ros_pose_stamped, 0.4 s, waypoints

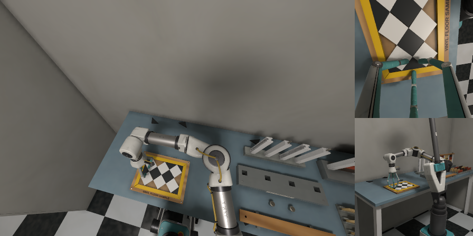R 398 247 32, -11 -4 -99, -79 61 6, 33, tips 0 -23 199, 18 10 200, -21 12 200. Base. Camera 279 15 861, 54 13 -83, 23 -97 0
pose: {position: {x: 0.3985, y: 0.2471, z: 0.0316}, orientation: {x: 0.444, y: -0.894, z: -0.006, w: 0.058}}
gripper: {position: 0.0329}
thumb: {thumb_x: 0.0000, thumb_y: -0.0233, thumb_z: 0.1989}
index: {index_x: 0.0185, index_y: 0.0101, index_z: 0.1997}
middle: {middle_x: -0.0209, middle_y: 0.0121, middle_z: 0.1997}
base: {forward: 0.0000, left: 0.0000, turn_left: 0.000}

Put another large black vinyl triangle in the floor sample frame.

pose: {position: {x: 0.3982, y: 0.2475, z: 0.0326}, orientation: {x: 0.444, y: -0.894, z: -0.006, w: 0.058}}
gripper: {position: 0.0408}
thumb: {thumb_x: 0.0000, thumb_y: -0.0265, thumb_z: 0.2000}
index: {index_x: 0.0238, index_y: 0.0133, index_z: 0.1997}
middle: {middle_x: -0.0229, middle_y: 0.0133, middle_z: 0.1997}
base: {forward: 0.0000, left: -0.0001, turn_left: 0.000}
